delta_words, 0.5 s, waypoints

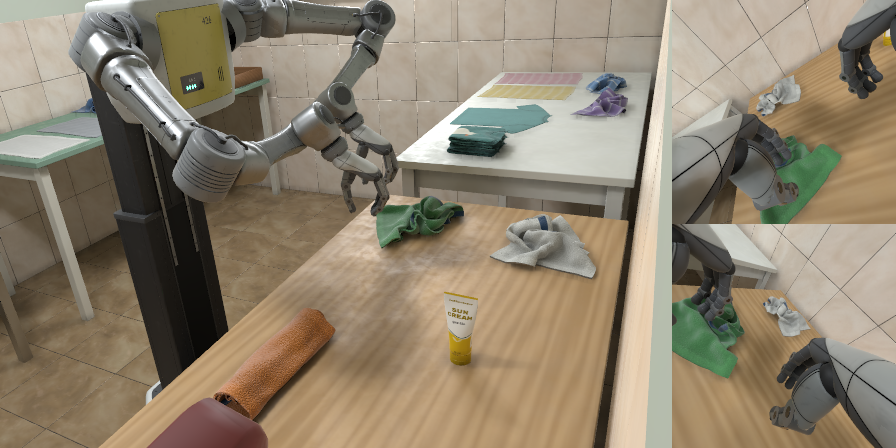R 18 526 1236, -8 100 0, 99 8 -9, 34, tips 14 26 134, 25 76 135, 7 76 135, -11 77 131. L 56 528 1413, -7 100 1, -96 -7 27, 34, tips 14 -25 134, 25 -76 135, 7 -76 135, -11 -77 131. Base. Camera 686, -4 42 91, 100 9 0

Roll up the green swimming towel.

R right 67 down 45 away 111 tipaway 1 ccw 6 tipleft 4 open 1t500500500i500500500m500500500r500500500 L right 44 down 46 away 121 tipaway 1 ccw 8 tipleft 4 open 1t500500500i500500500m500500500r500500500
